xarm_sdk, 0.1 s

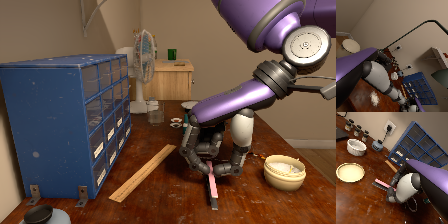R 620 -387 36, 6 -6 -100, 62 -78 9, 0, tips 29 64 196, 31 96 199, 11 77 120, -18 71 107, -38 70 97. L 763 63 261, -6 -99 -10, -96 3 29, 168, tips 26 18 216, 37 -182 218, 7 -183 219, -22 -184 213, -49 -181 180. Camera 1014 -103 338, -64 -71 -29, -74 67 0
right.set_servo_cartesian([620.2, -386.5, 35.9, 175.1, -0.5, 38.6])
right.set_gripper_position(0)
right.move_thumb(29.3, 64.3, 196.0)
right.move_index(31.4, 95.5, 198.7)
right.move_middle(11.2, 77.0, 119.6)
right.move_ring(-17.7, 71.1, 106.7)
right.move_little(-37.8, 70.4, 96.7)
left.set_servo_cartesian([763.1, 62.6, 260.7, 108.3, -72.1, -21.1])
left.set_gripper_position(850)
left.move_thumb(26.3, 18.5, 216.2)
left.move_index(36.9, -182.3, 218.3)
left.move_middle(7.0, -182.9, 219.3)
left.move_ring(-21.9, -184.0, 212.8)
left.move_little(-49.1, -180.8, 180.0)

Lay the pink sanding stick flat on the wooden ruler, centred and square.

right.set_servo_cartesian([623.8, -400.7, 37.1, 175.1, -0.5, 36.1])
right.move_thumb(30.0, 67.6, 194.9)
right.move_index(32.5, 91.9, 196.8)
right.move_middle(11.0, 76.9, 119.4)
right.move_ring(-18.0, 71.5, 106.3)
right.move_little(-37.2, 70.0, 96.9)
left.set_servo_cartesian([763.1, 62.6, 260.8, 108.4, -72.2, -21.2])
